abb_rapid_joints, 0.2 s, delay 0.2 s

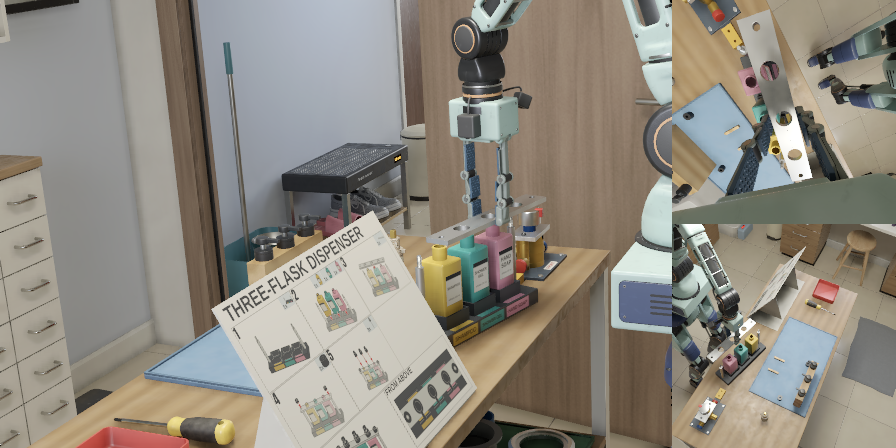R joints 5 11 -17 125 4 45 80, 373 -130 204, -1 0 -100, -97 26 1, 41. Torso joints 439. Base. Camera -252 1525 694, 46 -84 -27, -88 -46 -8
MoveAbsJ [4.5,11.1,-17.3,125.1,4.2,44.7,80.3], vmax, fine, tool0;
g_MoveTo 41.0;
Set_torso [438.5];
Set_base [0.0,0.0,0.0];

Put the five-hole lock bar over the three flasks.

MoveAbsJ [4.5,12.9,-17.0,123.4,4.8,44.8,80.3], vmax, fine, tool0;
g_MoveTo 31.6;
